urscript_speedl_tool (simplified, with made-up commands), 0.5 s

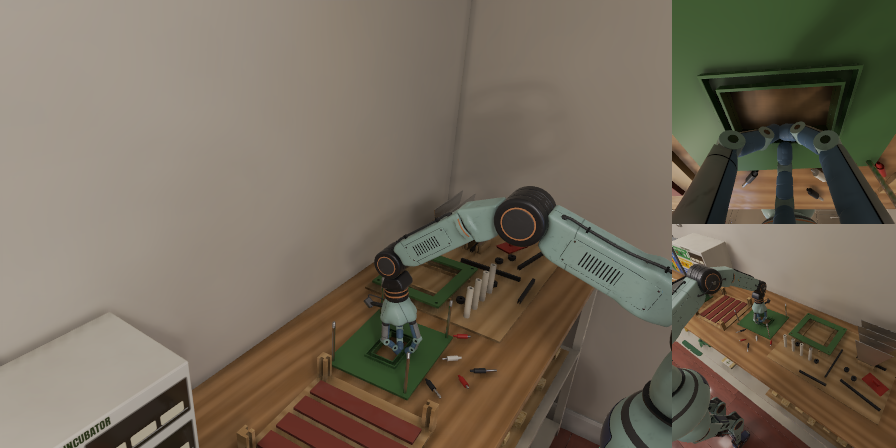R 188 895 1115, 14 98 -10, 91 -9 40, 7, tips 0 -11 146, 6 -3 144, -13 9 144. Base. Camera 1739, 1 44 90, 100 -2 0

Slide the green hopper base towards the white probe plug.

speedl(in_tool([0.000, 0.000, 0.000, 0.00, 0.00, 0.00]), a=5)
rq_move(180)
set_thumb([0.000, -0.040, 0.012])
set_index([0.043, 0.030, 0.017])
set_middle([-0.039, 0.022, 0.017])
set_base([0.000, 0.000, 0.000])
